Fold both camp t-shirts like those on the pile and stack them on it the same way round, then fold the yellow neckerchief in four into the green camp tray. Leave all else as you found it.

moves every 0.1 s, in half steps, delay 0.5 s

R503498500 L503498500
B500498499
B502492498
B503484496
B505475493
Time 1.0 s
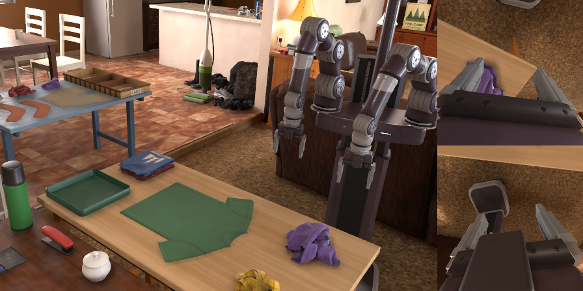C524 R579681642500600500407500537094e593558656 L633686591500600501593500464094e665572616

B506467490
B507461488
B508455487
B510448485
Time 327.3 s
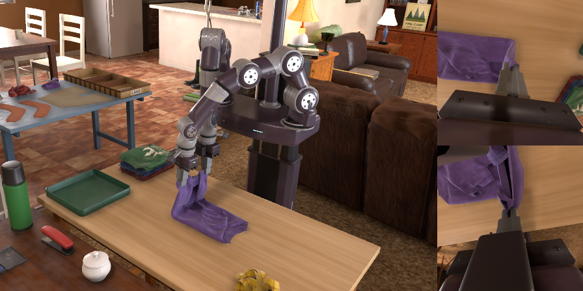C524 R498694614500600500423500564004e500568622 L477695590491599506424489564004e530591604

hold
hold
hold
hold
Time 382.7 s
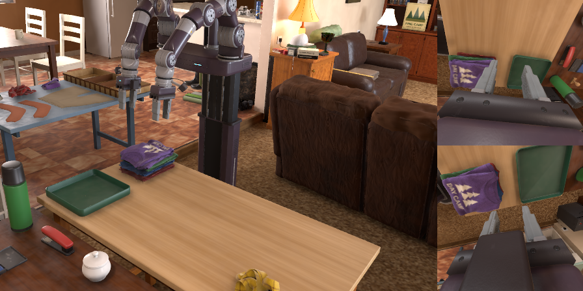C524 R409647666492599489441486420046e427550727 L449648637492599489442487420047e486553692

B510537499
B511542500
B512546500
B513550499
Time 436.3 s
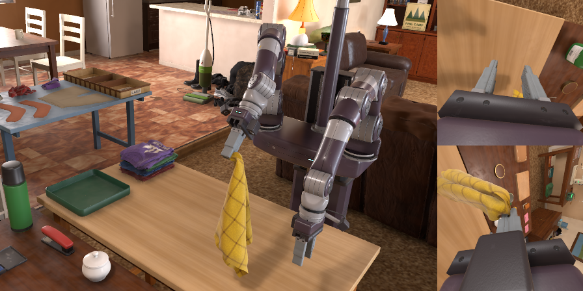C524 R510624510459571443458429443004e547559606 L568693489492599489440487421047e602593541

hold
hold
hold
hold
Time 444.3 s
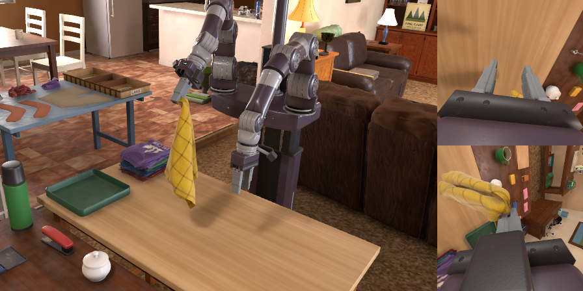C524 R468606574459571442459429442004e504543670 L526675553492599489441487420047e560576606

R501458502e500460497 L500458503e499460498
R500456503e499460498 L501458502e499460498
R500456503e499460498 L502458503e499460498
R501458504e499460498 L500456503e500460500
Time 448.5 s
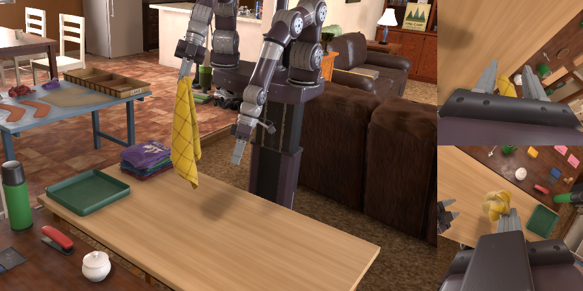C524 R473595580476587458404474500004e502518666 L521660570476593471494469405047e561549618

R510520510504526485500e497506492 L493520528494490522500e481524494
R510520510505526486500 L493522528495490524500e482532496
R509520508505524486500 L492520526497490525500e482536496
R506518508504524485500 L492518526497492525500e481536494
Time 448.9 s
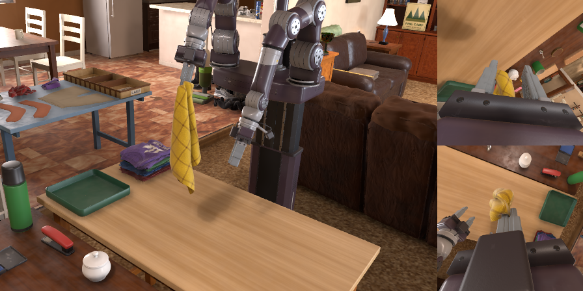C524 R475600582482592465403488521004e501520663 L519665576466587463510464407047e557551618

R506516508505526486500 L492518526495492524497e478540494
R505516506505526486500 L492518526498492524497e477542493
R503514508503526488500 L492516526500494523500e478542494
R503514508504528489500e494506489 L492516526500494523500e482544496
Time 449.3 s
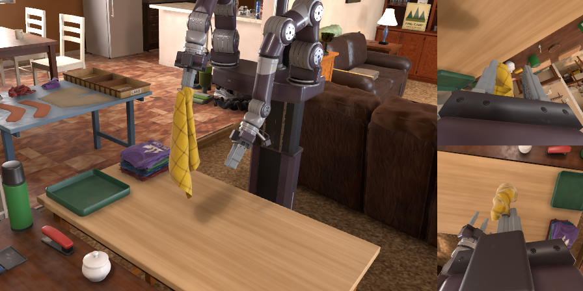C524 R477604583485594470407497537004e500521661 L517669580457579457522463410047e554556617

R503514508504528489500e494504485 L493516528501496524500e483548500
R505514506504526489500e497502492 L494516525501496524500e490550503
R505514506503526490500e495504494 L494516525501496524500e493552508
R505512506504528492500e496508488 L492514526502496526500e490552507
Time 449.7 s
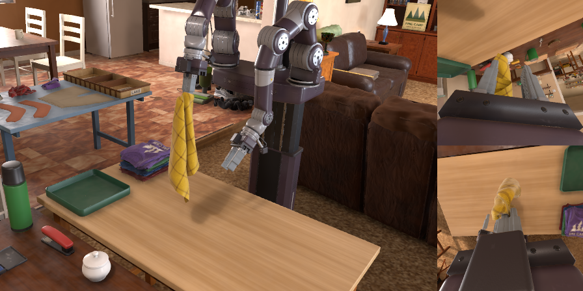C524 R478609584490597476416505554004e499524658 L515673585447569452535466413044e549564616

R503510508505530494500e495510486 L492514526504498525500e489552506
R502510506505530494500e498504494 L494514525504498525500e493552508
R504510505505528494500 L494512525504498525500
R504510505505530494500 L493512528504500525500
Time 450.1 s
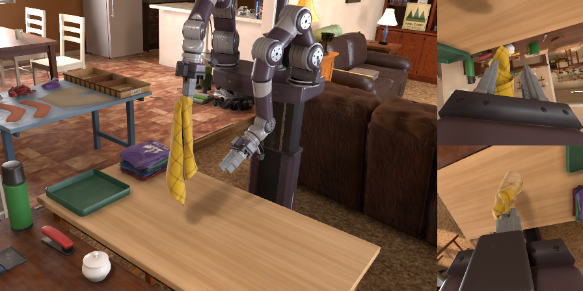C524 R478612585494598481430510570004e498525656 L513677590437559449544473414044e546574616

R504510505504530495500 L495514526504500525500
R504508505504530495500 L495512526505502524500
R502508503505528496500 L494510525504502522500
R501504502503516498500 L496506515504502515500
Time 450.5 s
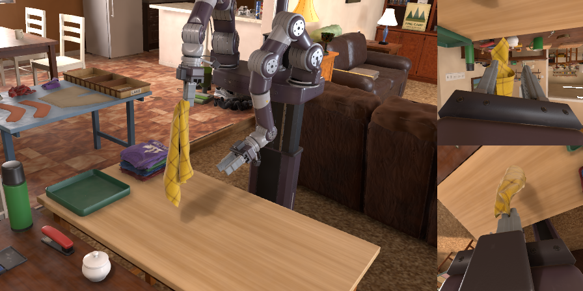C524 R479615586496599486448510585004e497527654 L512681595429548449550484415044e543585618

hold
L501498502500500500500
R502498503498500501500
hold
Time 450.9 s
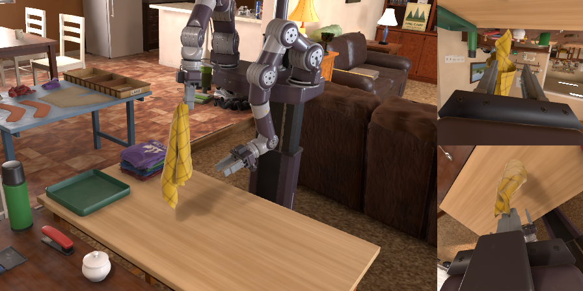C524 R479617587498599490469509595004e497529651 L510684601421535450552496415044e544596622

hold
R500498503
hold
hold
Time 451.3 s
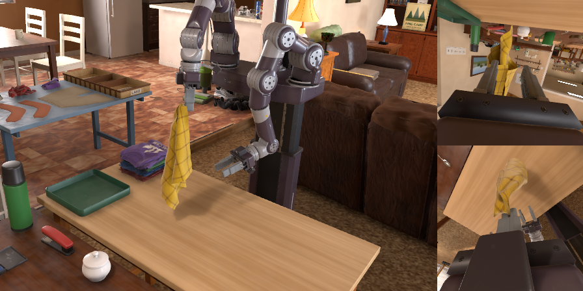C524 R479618587498600492476507597004e497530651 L509685602419531451552501415044e544600623

hold
hold
hold
hold
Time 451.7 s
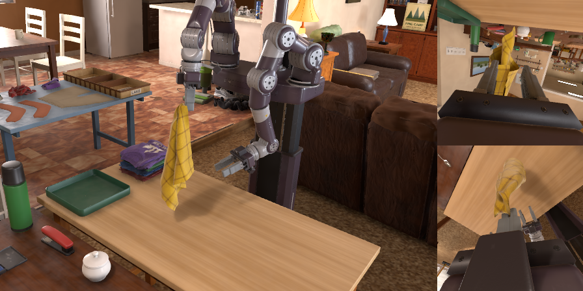C524 R479618587498600491476508597004e497529651 L509685602419531451552501415044e544600623

hold
hold
hold
hold
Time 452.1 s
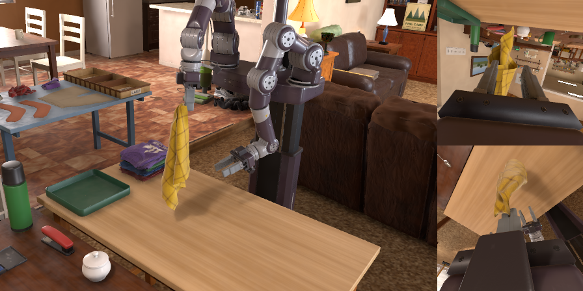C524 R479618587498600491476508597004e497529651 L509685602419531451552501415044e544600623

hold
hold
hold
hold
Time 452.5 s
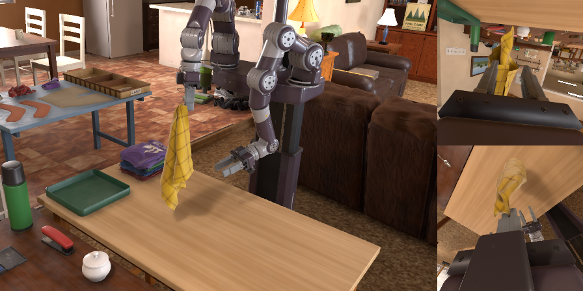C524 R479618587498600491476508597004e497529651 L509685602419531451552501415044e544600623

hold
hold
hold
hold
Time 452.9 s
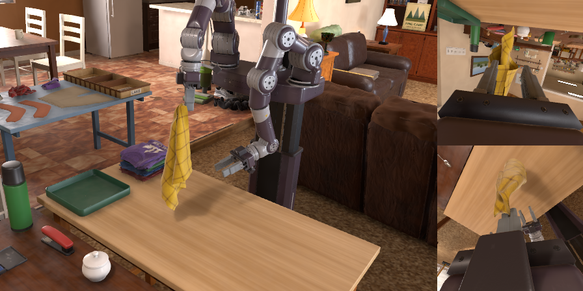C524 R479618587498600491476508597004e497529651 L509685602419531451552501415044e544600623

hold
R502498503500502500500 L500498503500500500497
R502498503500510500500 L493494498497498502500
R501498502499516498500 L484488492496494505496
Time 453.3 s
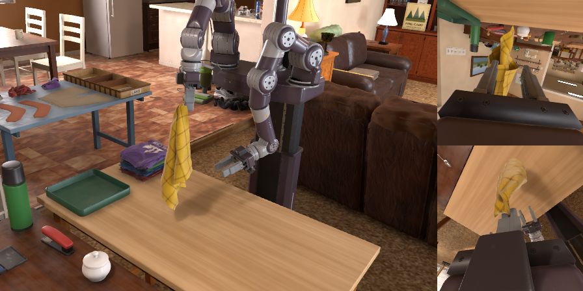C524 R479618587498600491476508597004e497529651 L509685602419531451552501415044e544600623

R501498502499518498500 L480486490495494506500
R500498503500518497500 L478486491495494506500
R500498503502518499500 L480486493495494506500
R501498502500518500500 L481486492495494506497
R503498500499518498500 L481486492495494506500
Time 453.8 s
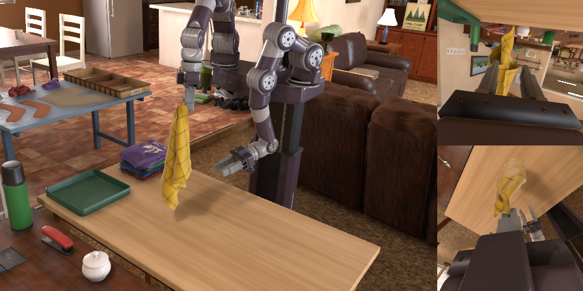C524 R480618587498600491479508597004e497529651 L509684602419530450552501415041e544600624

R502498503499518498500 L481484492495494506500
R501498504499518498500 L481484492495494506500
R501498502499518498500 L481486492495492506496
R501498502499518498500 L481486492495492506500
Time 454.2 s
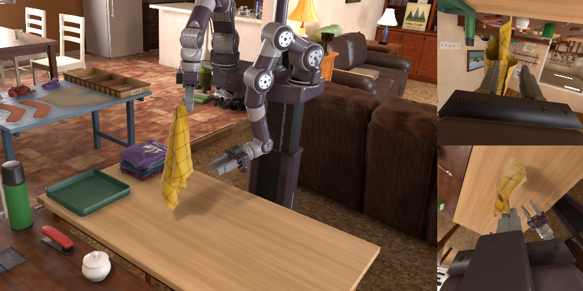C524 R479618587498600492492508599004e497530651 L504681600420524445556500417039e541600627

R501498502500518500500 L481486492495494506500
R501498502500518500500 L481486492495494506500
R501498502499518498500 L481486492495494506497
R502498503499518498500 L481486492495494506500
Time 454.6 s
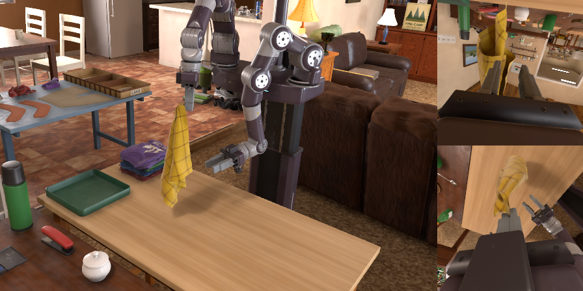C524 R479618587498600492506508599004e497529651 L499679597421518441560500420036e539600629

R502498503500518497500 L482486493495494506500
L490492497
R501498502500504500500
hold
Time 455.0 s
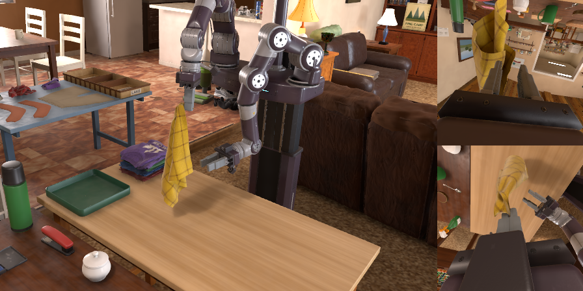C524 R479618587498600492520508598004e497530651 L495676595424512436564500423032e537601631

hold
hold
hold
hold
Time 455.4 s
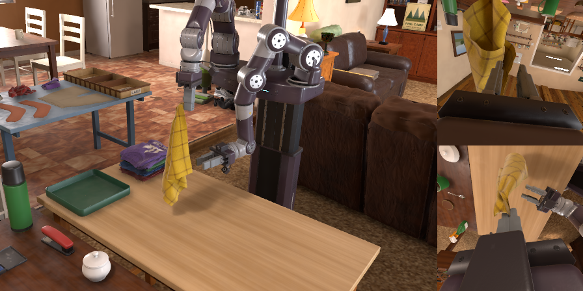C524 R479618587498600492531508595004e497530651 L491674593426507433567500426029e535601632

R501496502
hold
hold
hold
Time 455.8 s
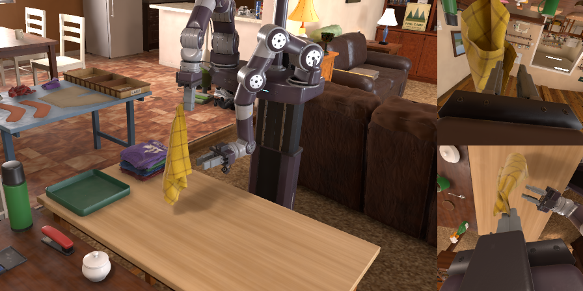C524 R480618587498600492532508595004e497530651 L491674593426507433567500426029e535601632

hold
hold
hold
hold
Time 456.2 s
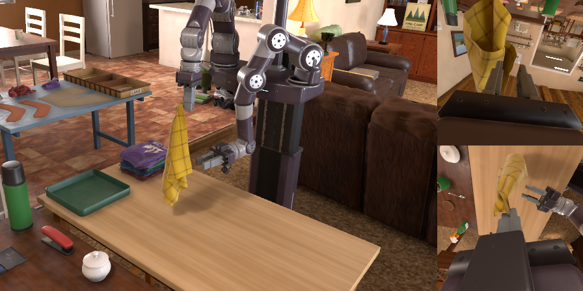C524 R479618587498600492532508595004e497530651 L491674593426507433567500426029e535601632

hold
hold
hold
hold
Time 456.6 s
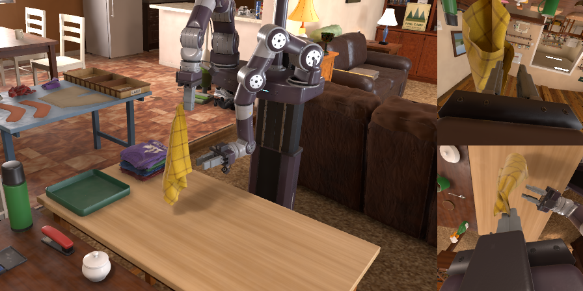C524 R479618587498600492531508595004e497530651 L491674593426507433567500426029e535601632

L496496491500502500500
L490494480500506500497
L487494477501508502500
L487496480501508502500
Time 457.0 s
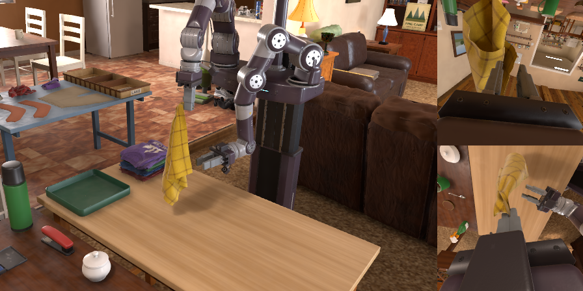C524 R479618587498600492531508595004e497530651 L491674593426507433567500426029e535601632

L488496481500506500500
R502498503 L486496481500504500500
L484496482
L484498485
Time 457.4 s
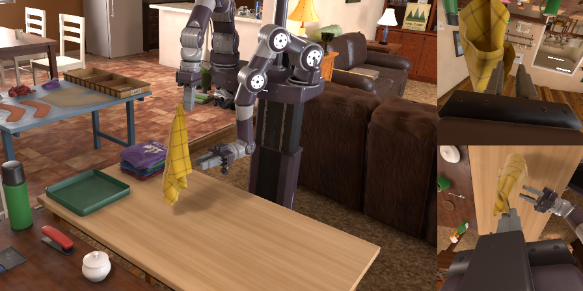C524 R479618587498600492531508595004e497530651 L490673590424507435565500424026e536601630

L481498484
L479498486
L478498487
L480498490
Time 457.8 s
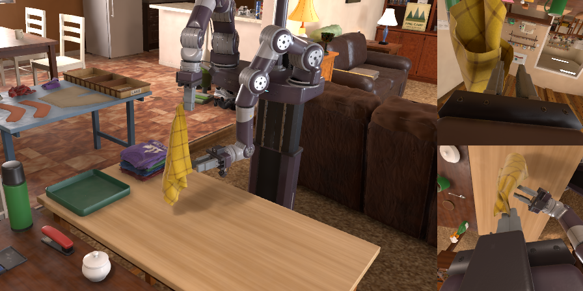C524 R480618587498600492531508595004e497529651 L486673585421507438562501421026e537601624

L486498495
hold
hold
hold
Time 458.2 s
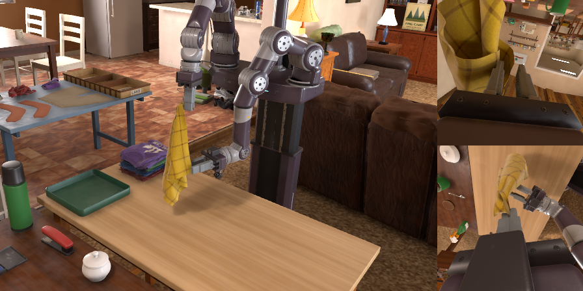C524 R480618587498600492531508595004e497529651 L482673582421507438562501421026e536601622

hold
hold
hold
hold
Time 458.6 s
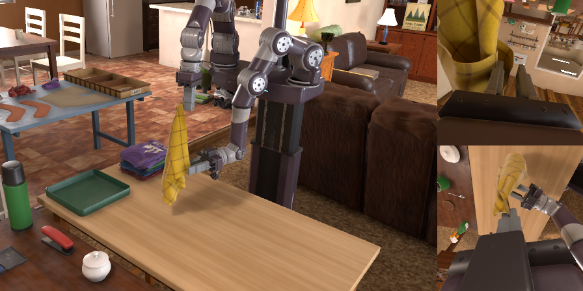C524 R480618587498600492531508595004e497529651 L479673580421507438562501421026e536601622

hold
hold
hold
L501498502500500500486
hold
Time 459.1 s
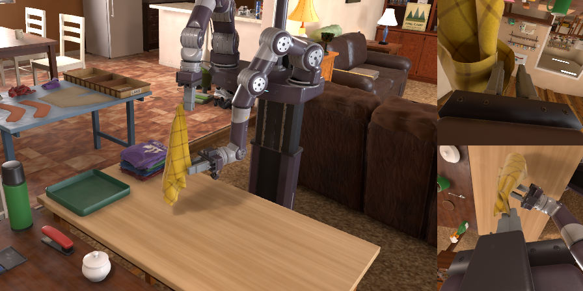C524 R480618587498600492531508595004e497529651 L479673580421507438562501421026e536601622

hold
hold
L501498502500500500488
hold
hold
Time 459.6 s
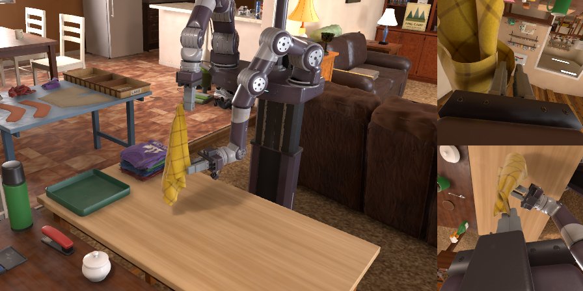C524 R480618587498600492531508595004e497529651 L479673580421507438562501421011e536601622

hold
hold
hold
hold
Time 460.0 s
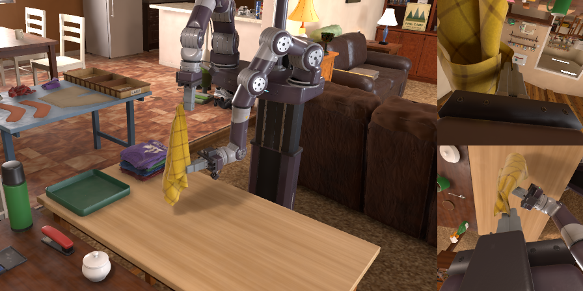C524 R480618587498600492531508595004e497529651 L479673580421507438562501421002e536601622

hold
hold
hold
hold
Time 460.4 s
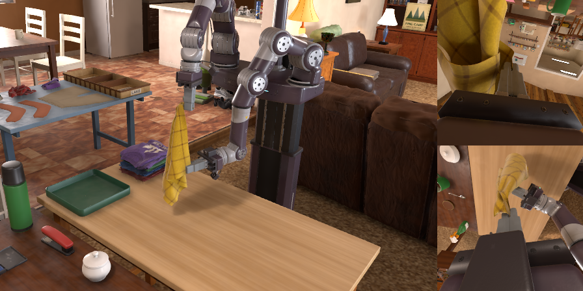C524 R480618587498600492531508595004e497529651 L479673580421507438562501421002e536601622

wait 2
R500498503500486503500 L509492498497500492500
R498500504500474503500 L515486494496502485500
R498500507500470503500 L518484491498502481500
R498498507500470503500 L518484491498500481500
R496498505501470504500 L517484492497500482500
R495498506501470504500 L517482492497502482500
R495498506500470503500 L516482491498502481500
R496500505501470502500 L516482491498502481500
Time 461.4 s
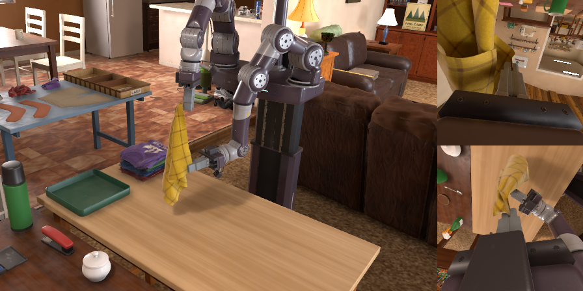C524 R479618587498600491516509598004e497529651 L482671579422514439561494421002e536595620

R496500505500470503500 L514482492497504482500
R495498506500468503500 L514480492497504482500
R496498508501468504500 L515480494498504481500
R496498508501470504500 L515480494498504481500
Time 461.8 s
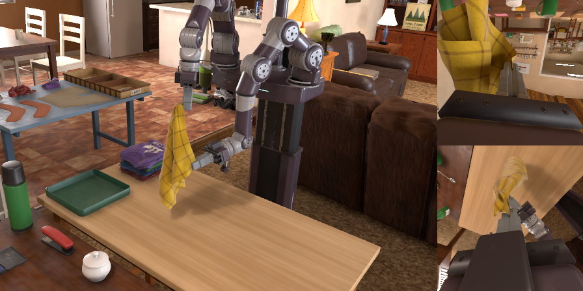C524 R478618588497600491493509599004e496529652 L485668577424524440558485420002e538586617

R495498506501470504500 L515480494498504481500
R493498508500470503500 L514480492498506481500
R493498508500470503500 L514480492497506480500
R495498506501470504500 L515478494497504480500
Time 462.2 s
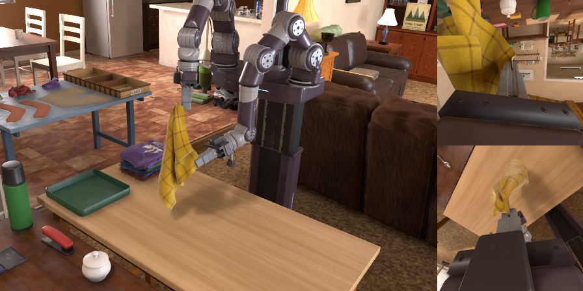C524 R476618589497600491472508596004e496529652 L488664575426532441554477419002e539579616

R495498506501470504500 L514478495498502481500
R495498506501470504500 L514478495498504481500
R493498508500470503500 L514476495498504481500
R494498509500470503500 L514474495497504480500
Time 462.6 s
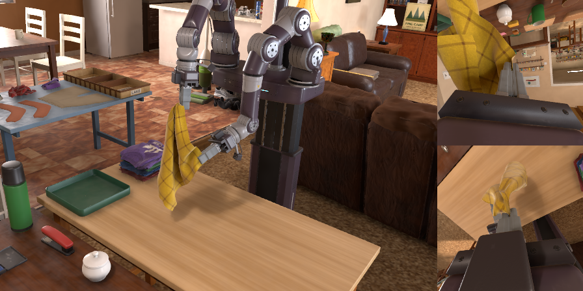C524 R475618590497599490450507586004e495528653 L491660574429542444547468417002e542569614

R493498510501470504500 L514474495499506478500
R493498510501470504500 L514474492500506480500
R493498508501470504500 L515474494500506480500
R493498508501470504500 L514474495500508480500
